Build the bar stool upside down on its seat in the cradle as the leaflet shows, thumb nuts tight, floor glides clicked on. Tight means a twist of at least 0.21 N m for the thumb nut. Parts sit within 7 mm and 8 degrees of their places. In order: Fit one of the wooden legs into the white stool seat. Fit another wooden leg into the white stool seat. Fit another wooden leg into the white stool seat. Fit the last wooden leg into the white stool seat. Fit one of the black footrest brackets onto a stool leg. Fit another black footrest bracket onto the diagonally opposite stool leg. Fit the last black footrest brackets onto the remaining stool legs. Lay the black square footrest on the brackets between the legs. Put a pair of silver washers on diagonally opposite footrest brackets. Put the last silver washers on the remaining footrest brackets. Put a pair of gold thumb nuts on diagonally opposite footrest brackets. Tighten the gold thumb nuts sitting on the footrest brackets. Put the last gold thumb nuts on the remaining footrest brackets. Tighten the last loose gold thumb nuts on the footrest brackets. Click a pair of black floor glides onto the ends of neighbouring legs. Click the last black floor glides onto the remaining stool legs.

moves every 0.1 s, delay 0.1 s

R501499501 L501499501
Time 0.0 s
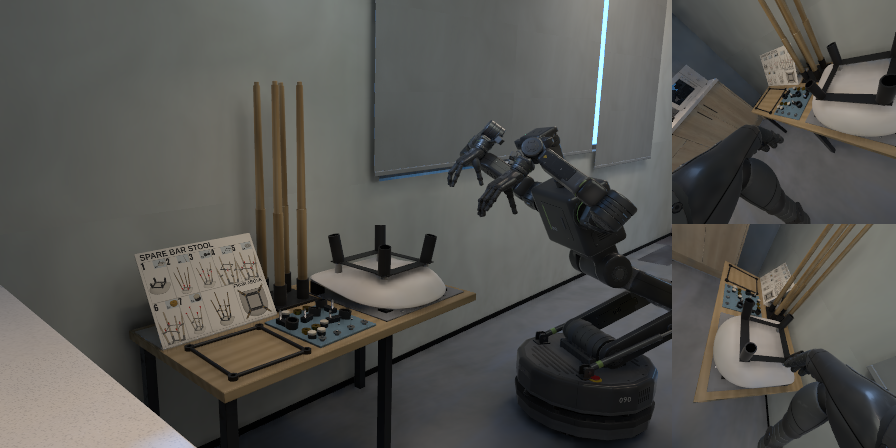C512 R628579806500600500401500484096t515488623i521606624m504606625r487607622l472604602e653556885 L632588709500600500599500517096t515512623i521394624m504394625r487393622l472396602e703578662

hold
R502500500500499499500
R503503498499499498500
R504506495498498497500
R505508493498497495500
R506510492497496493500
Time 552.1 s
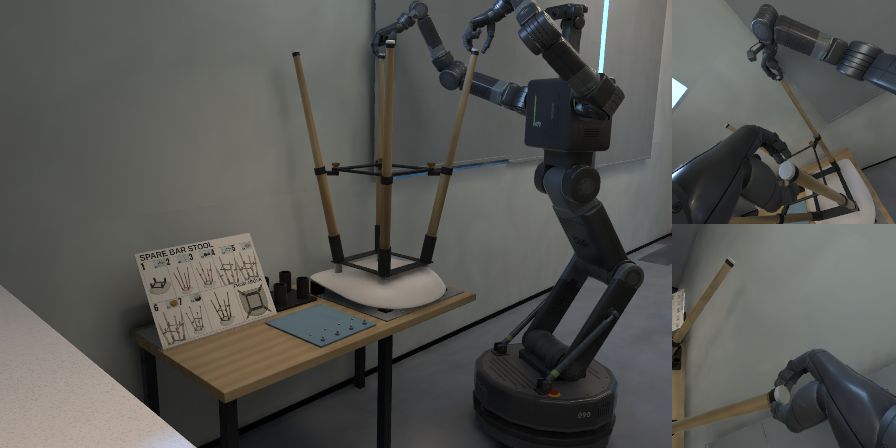C512 R548455859480597511402480503018t516529624i524561625m507563624r490543555l478542551e624475868 L625456777481598507578519440035t515478625i524428626m506428625r490460566l478461559e650453690

R501492501
R503485504
R512486510
R520494515
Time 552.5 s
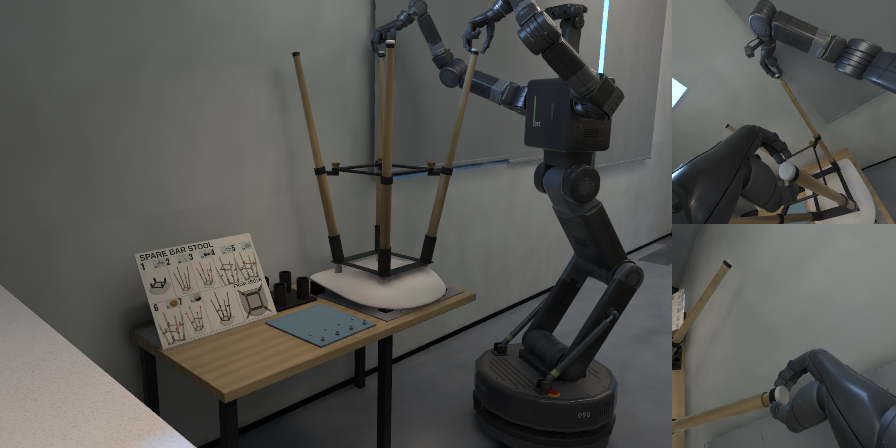C512 R549452860481598510402480503018t516529624i524561625m507563625r490543555l478542551e625472866 L625456777482598507578519440035t515478625i524428626m506428625r490460566l478461559e650453690

R517498513
hold
hold
hold
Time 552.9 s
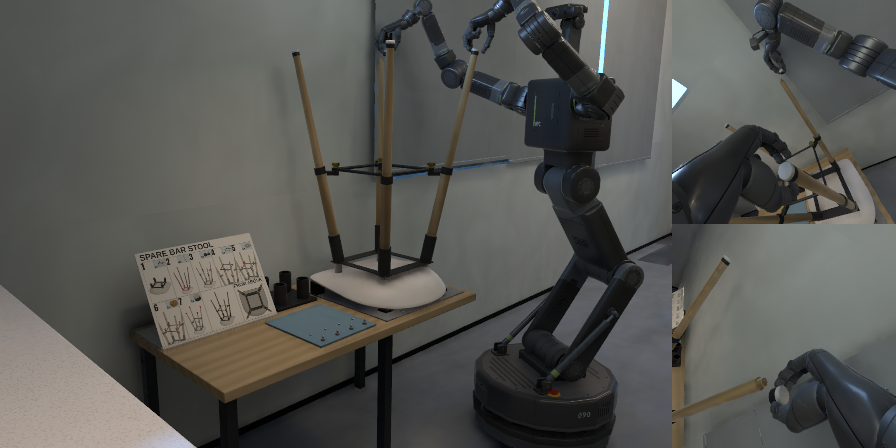C512 R554451865480598510402480503018t516529624i524561625m507563625r490543555l478542551e627473870 L625456778481598507578519440035t515478625i524428626m506428625r490460566l478461559e650453690

hold
R495498492
R489498488500500499500
R488501486
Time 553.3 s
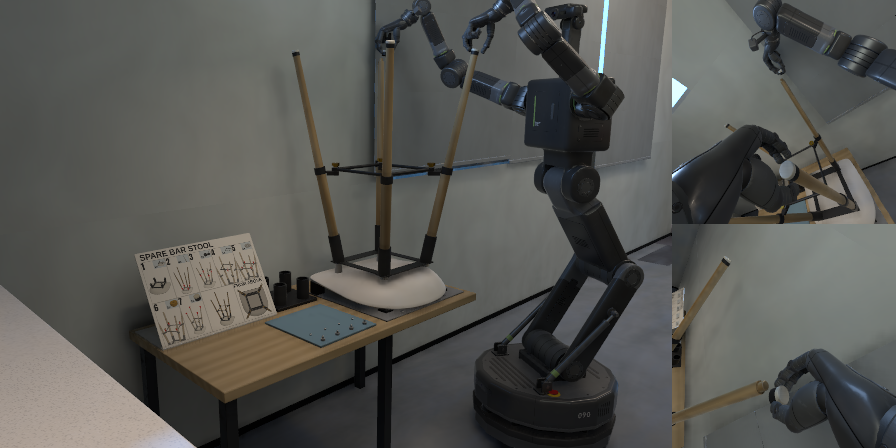C512 R552451863481598510402480503018t516529624i524561625m507563625r490543555l478542551e626473869 L625456777481598507578519440035t515478625i524428626m506428625r490460566l478461559e650453690

R492504489
R497503493500500500500
hold
hold
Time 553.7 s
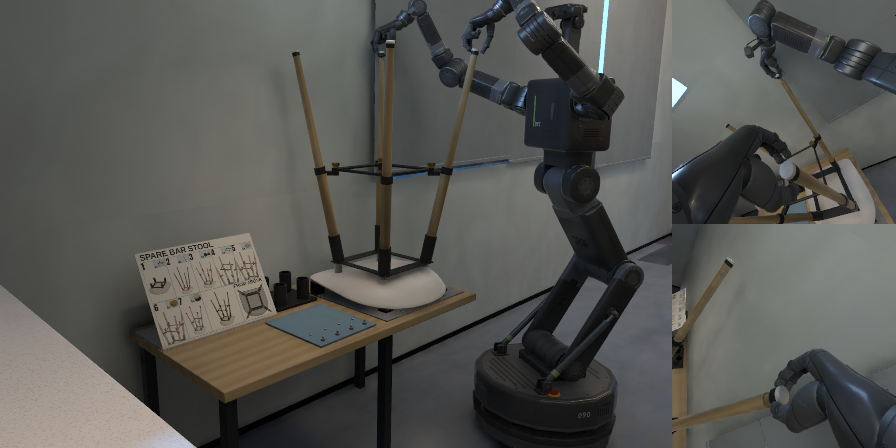C512 R548453859482598510402482503018t516529624i524561625m507563625r490543555l478542551e624472866 L625456777482598508578519440035t515478625i524428626m506428625r490460566l478461559e650453690

hold
hold
R501499499
hold
R501499500
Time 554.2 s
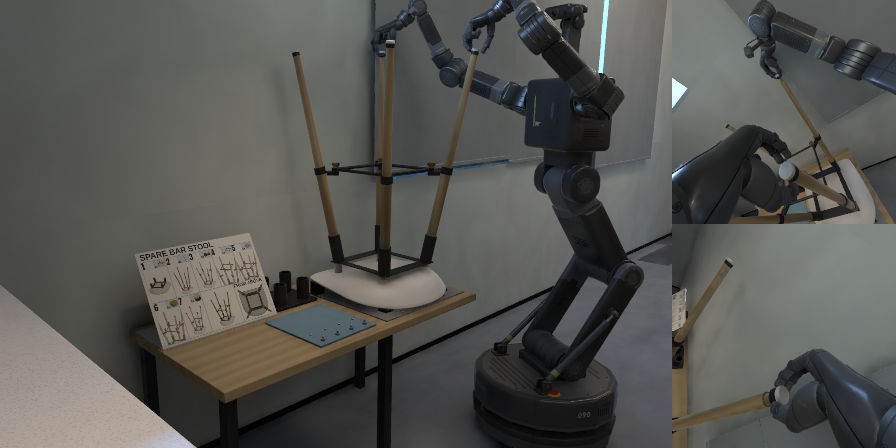C512 R548452859482598510402482503018t516529624i524561625m507563625r490543555l478542551e624472866 L625456777481598507578519440035t515478625i524428626m506428625r490460566l478461559e650453690

R501499500
hold
hold
hold
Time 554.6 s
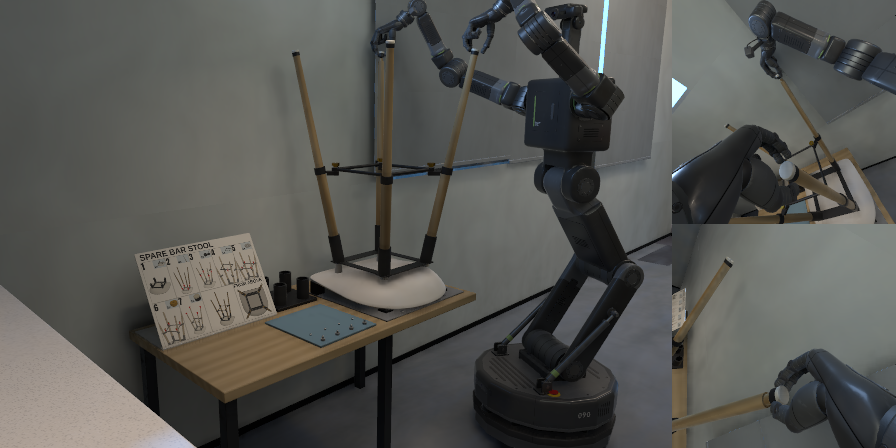C512 R548453860482598510402482503018t516529624i524561625m507563625r490543555l478542551e624472866 L625456777481598507578519440035t515478625i524428626m506428625r490460566l478461559e650453690

R502504498
R503508497
hold
R502501498
hold
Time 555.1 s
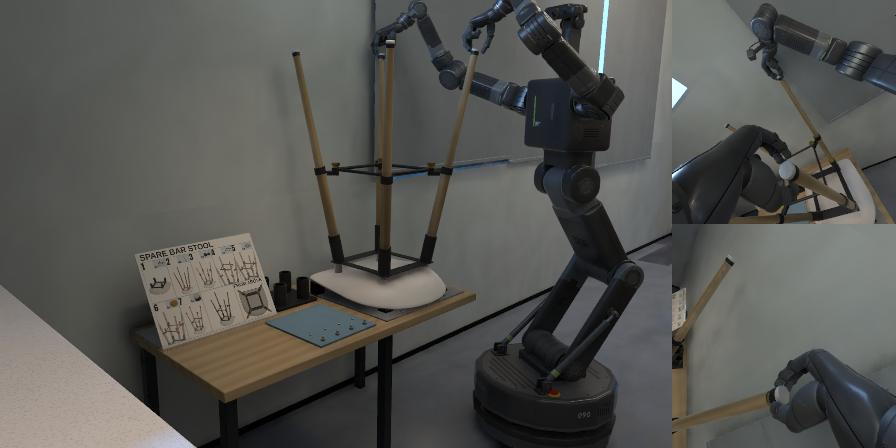C512 R548455859481598510402481503018t516529624i524561625m507563625r490543555l478542551e624474867 L625456777481598507578519440035t515478625i524428626m506428625r490460566l478461559e650453690

R501501498
hold
hold
R501503499t503531487i497484494m499487495r500500501
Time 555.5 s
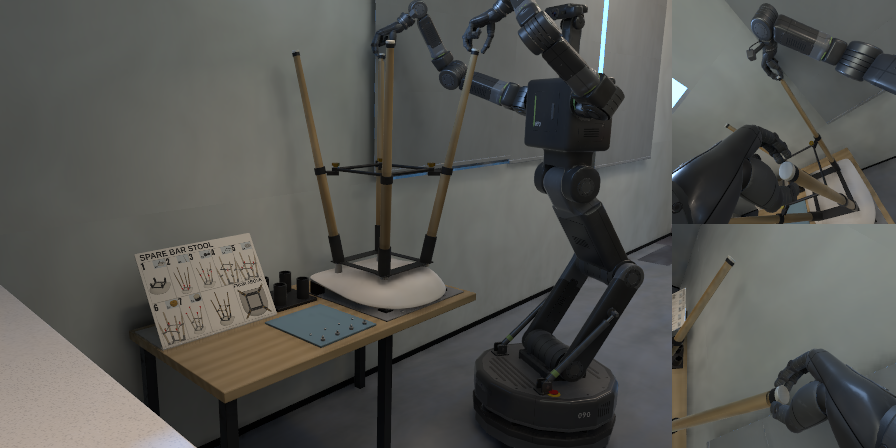C512 R549455859481598510402481503018t516529624i524561625m507563625r490543555l478542551e624475867 L625456777481598507578519440035t515478625i524428626m506428625r490460566l478461559e650453690

R501505499t505541480i496478491m498481492
Rt505542478m498481491
R502500498t505541479i495477490m499480490
R503503497t505540479m500479490r499500499
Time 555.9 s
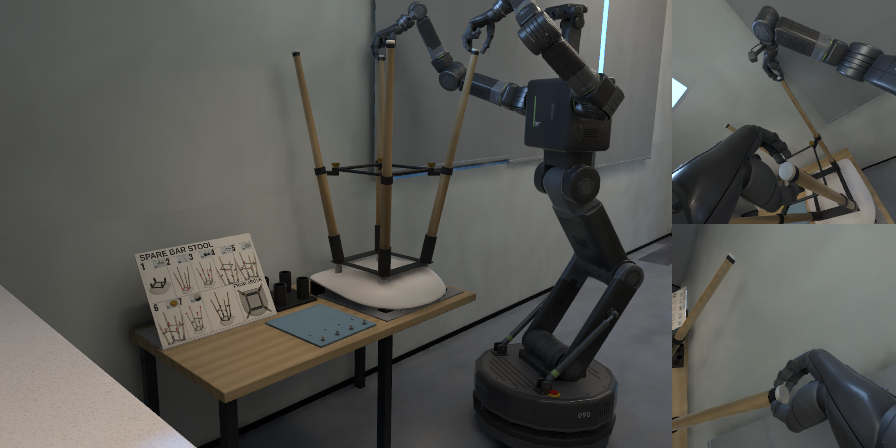C512 R548457859482598510402482503016t516531624i525560625m505563625r490543556l478542551e624476868 L625456777482598507578519440035t515478625i524428626m506428625r490460566l478461559e650453690

R503509496
R502513496
R500517496
R499516496t506538480i493479491m496478489
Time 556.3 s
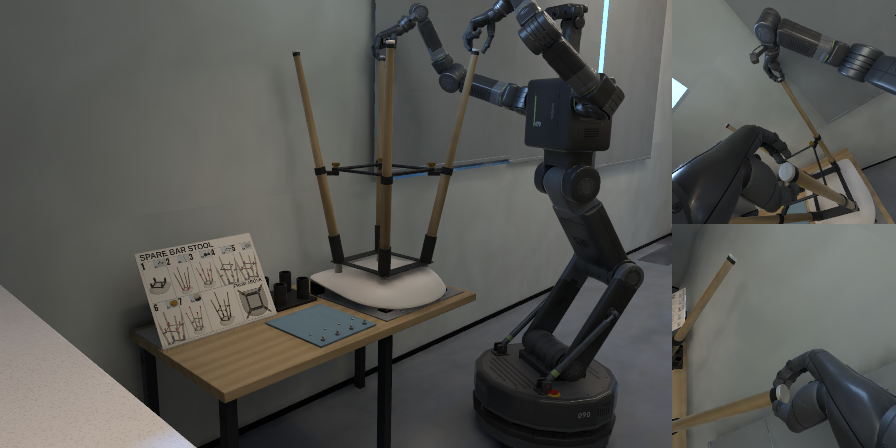C512 R549458859480597510402480503016t514532623i527560625m509565626r490543556l478542551e624478869 L625456777481598507578519440035t515478625i524428626m506428625r490460566l478461559e650453690

R498516496500499497500
hold
hold
hold
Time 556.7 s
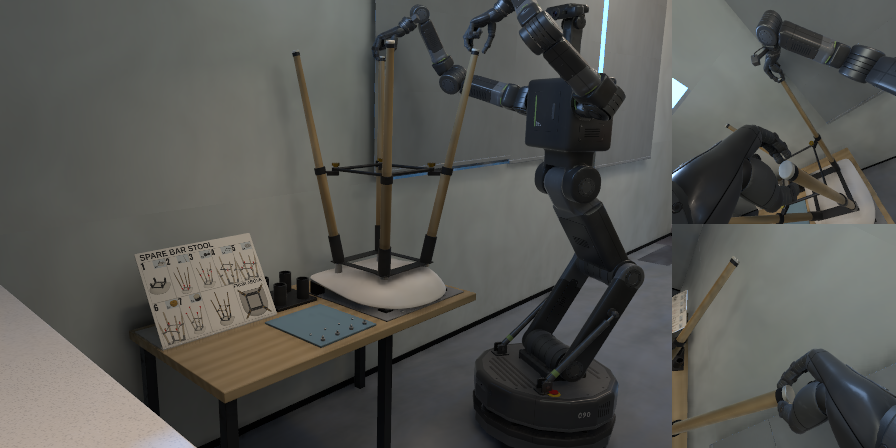C512 R549459857479597510402479502016t507534622i519562625m507567626r489543556l478542551e624479870 L625456777481598508578519440035t515478625i524428626m506428625r490460566l478461559e650453690

R498508503
R497504503
R498500504
R499497504
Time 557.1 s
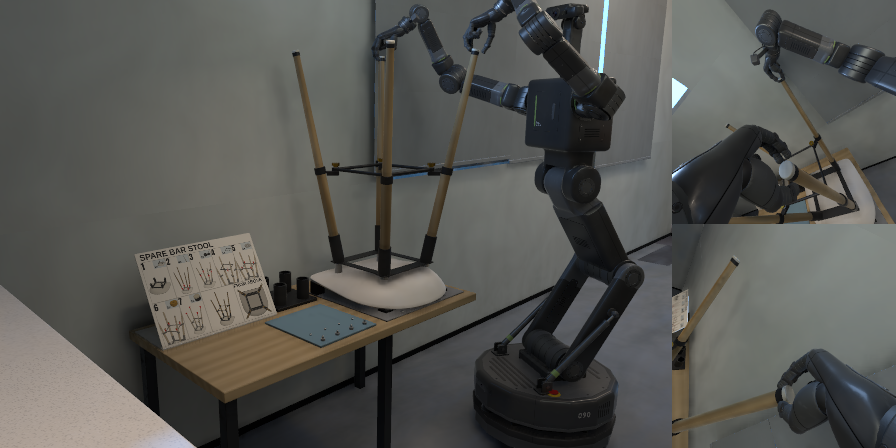C512 R549458857481598510402480502016t507534622i519562625m507567626r489543556l478542551e624479869 L625456777481598508578519440035t515478625i524428626m506428625r490460566l478461559e650453690

R501497503
R502497503
hold
hold
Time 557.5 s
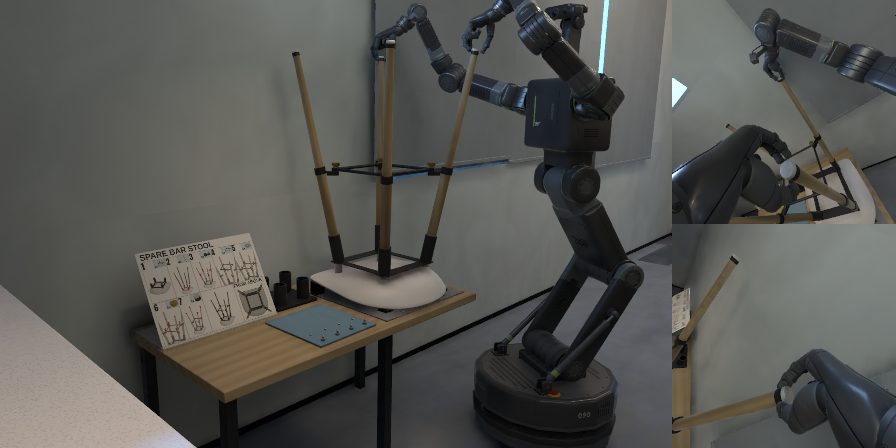C512 R548458858482598509402482502017t508533622i519561625m508567626r489543556l478542551e624477868 L625456777482598508578519440035t515478625i524428626m506428625r490460566l478461559e650453690

Rt510538481
R502497502
R501496501
R500495500
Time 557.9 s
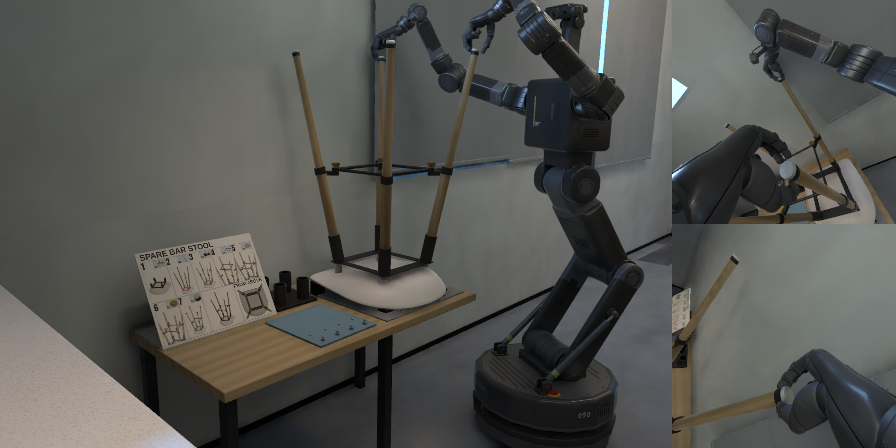C512 R548458858482598509402482502017t508533622i519561625m508567626r489543556l478542551e624477869 L625456777481598508578519440035t515478625i524428626m506428625r490460566l478461559e650453690

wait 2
R502496501
hold
Rt507530488i502482493m498483492
Rt502511497i501494498m499494498
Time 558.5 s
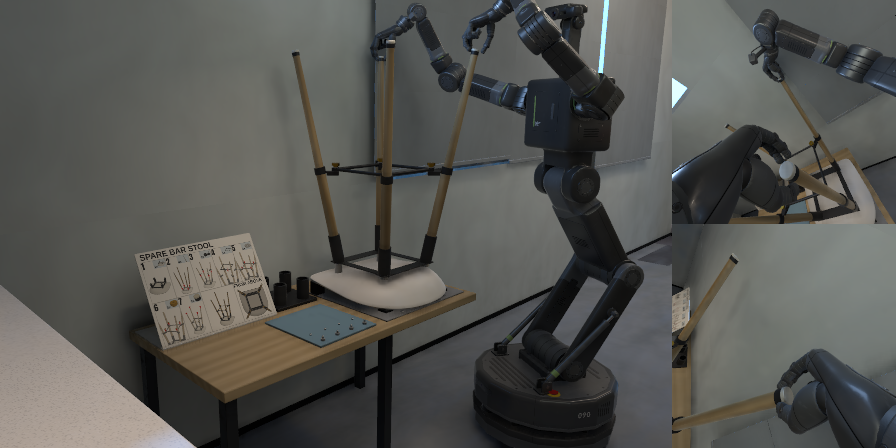C512 R548458858483598509402482502017t508532622i519561625m507566626r489543556l478542551e624477868 L625456777481598507578519440035t515478625i524428626m506428625r490460566l478461559e650453690

Rt500499500i499501500m501500500
Rt499499500i497502500m501501500
Rt499499500i498502500m500502500
Rt500499500i499502500
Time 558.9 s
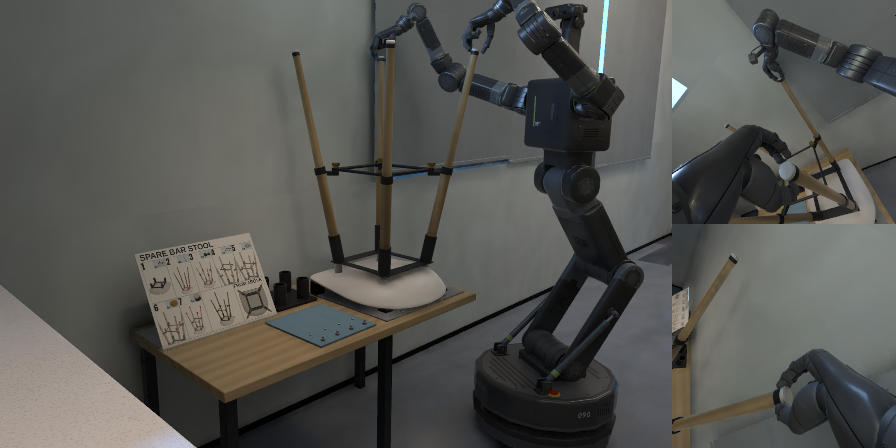C512 R548458858482598510402482502022t508529623i519562626m508568627r489543556l478542551e624477868 L625456777481598508578519440035t515478625i524428626m506428625r490460566l478461559e650453690

Rt501495500i499506500m500504499r500499501l500499501
Rt504492501i501510500m500504499r500499502
Rt505494501i502507500m499502499r500498506l501498505
Rt504497501r500499504l501499504
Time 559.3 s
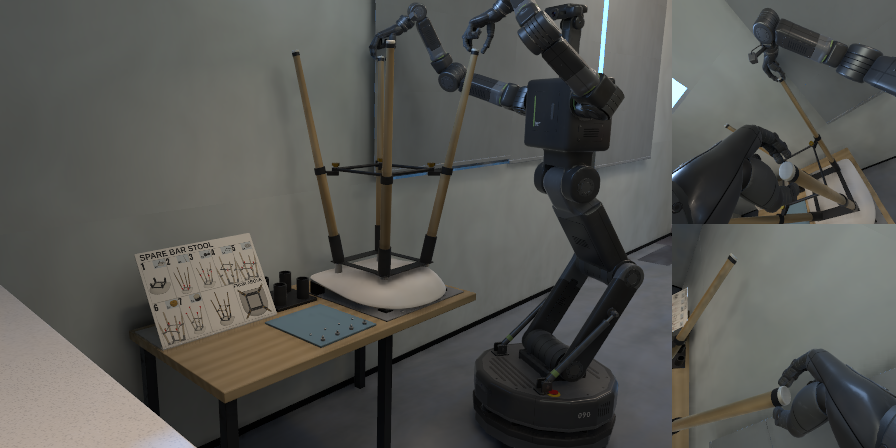C512 R548457858482598510402482503034t511523624i519570625m507573626r490542557l478541552e624477868 L625456777481598507578519440035t515478625i524428626m506428625r490460566l478461559e650453690

R502496498t503500500l501499506 L502497498
R502487500i503500500r500500502e503490497 L503490498
R502477501t501498500i503502500m500502500l501499503e503480491 L505482499t500502500i500498500m500498500
R505471497500500502500t500493500i502508500m500507500r500500502 L508474500t500507500i500492500m500492500
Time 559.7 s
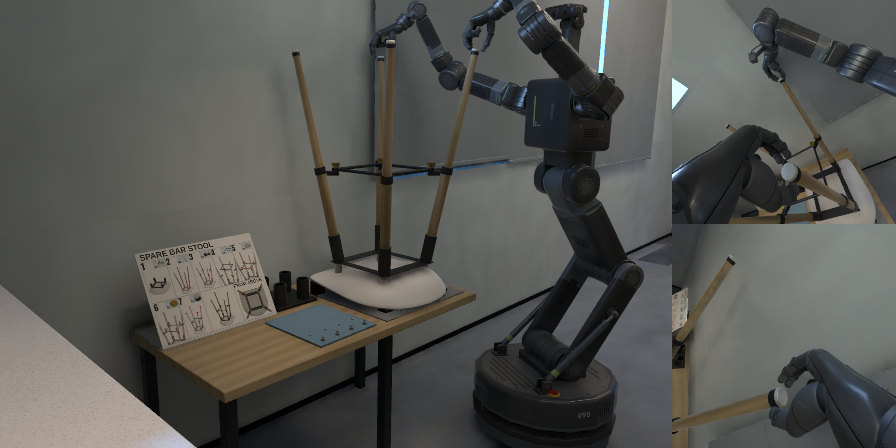C512 R548455859482598510402482503036t515522624i523572626m506572626r490541562l479539558e624475867 L625454777482598508578519440035t515478625i524428626m506428625r490460566l478461559e651452691

R508472489501500503500r500500502l500500501 L511471502t500507500m500493500
R511483474501500505500r500500502 L516479508e510484513
R513495462501499508500i500501500r500500502 L522489516e509485515
R512502461501499510500r500500502 L525497522e508487517
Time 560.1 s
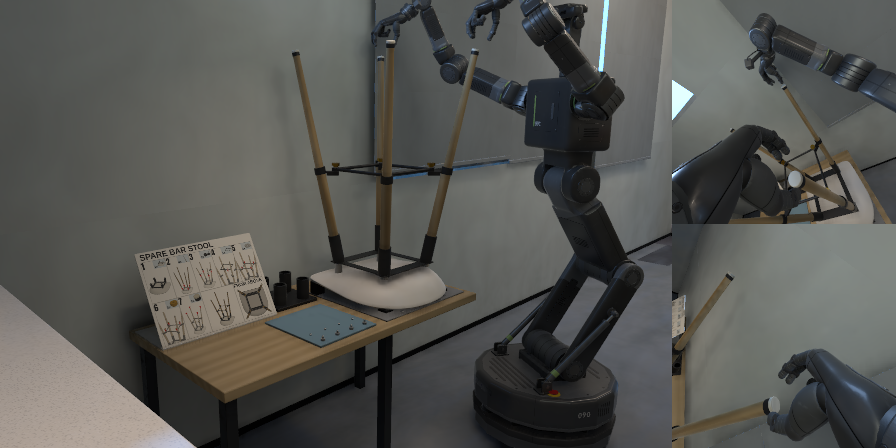C512 R551446852477597510403476502049t514515624i524579626m506579626r490540565l478539559e624469863 L630445780482598507578519440049t515485625i524421626m506421625r490460566l478461559e654447695

R509502470500499511500 L527500524
R505501479500499511500 L525501522
R503499486499499510500 L520500517
R502498492499499506500 L512499508
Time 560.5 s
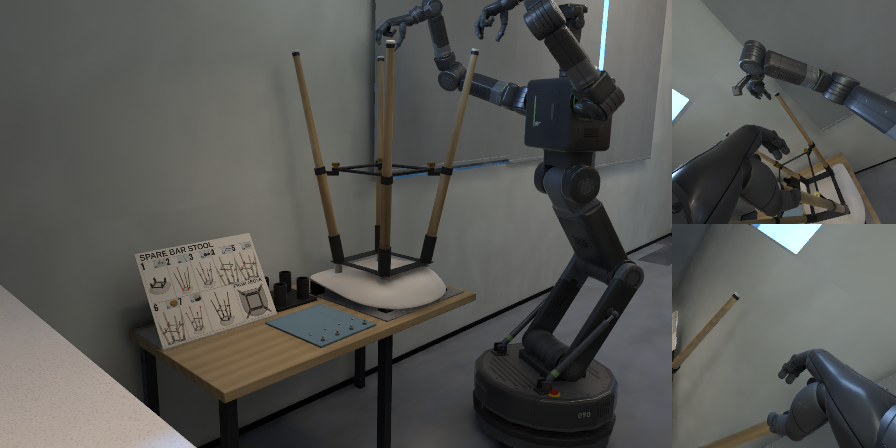C512 R553447841462592511408461501050t514515624i524579626m506579626r490540566l478539560e623476866 L639445789481598507578519440050t515485625i524420626m506421625r490460566l478461559e657442702

hold
hold
hold
hold
